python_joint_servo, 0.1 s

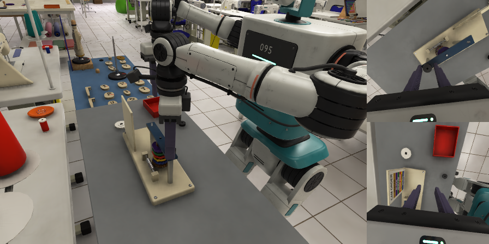R joints 114 46 -100 113 -72 91 -24, 403 -185 188, 0 1 -100, -100 1 0, 47. L joints 97 22 -89 87 -84 94 -139, 484 72 147, 0 0 -100, -43 -90 0, 40. Torso joints 342. Base. Camera 673 502 532, -39 -75 -54, -90 44 4
right.servo_j([1.987, 0.804, -1.740, 1.967, -1.252, 1.581, -0.421])
right.gripper.move(0.047)
left.servo_j([1.693, 0.376, -1.551, 1.524, -1.466, 1.641, -2.429])
left.gripper.move(0.040)
torso.move(0.342)
base.move(0.000, 0.000, 0.000)

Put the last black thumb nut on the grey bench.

left.servo_j([1.686, 0.375, -1.542, 1.524, -1.472, 1.647, -2.633])
left.gripper.move(0.000)
